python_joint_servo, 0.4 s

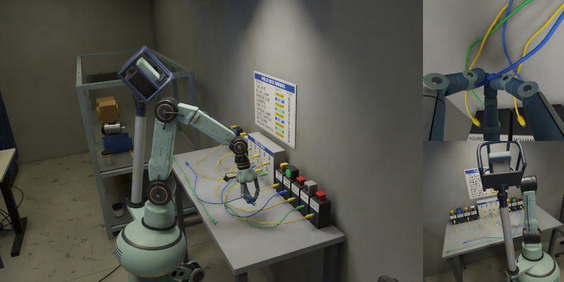R joints 33 -6 122 -6 44 -56, 296 -240 100, 5 -24 -97, 89 45 -6, 6, tips 0 -21 144, 0 3 144, -9 0 147. Torso joints 149. Base. Camera -453 -1409 937, 41 84 -37, 88 -46 -7
arm.servo_j([0.578, -0.101, 2.127, -0.101, 0.773, -0.969])
arm.gripper.move(0.006)
arm.move_thumb(0.000, -0.021, 0.144)
arm.move_index(0.000, 0.003, 0.144)
arm.move_middle(-0.009, 0.000, 0.147)
torso.move(0.149)
base.move(0.000, 0.000, 0.000)

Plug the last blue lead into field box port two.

arm.servo_j([0.339, -0.194, 2.114, -0.129, 0.853, -1.001])
arm.gripper.move(0.035)
arm.move_thumb(0.000, 0.005, 0.129)
arm.move_index(-0.030, -0.017, 0.110)
arm.move_middle(0.032, -0.018, 0.108)
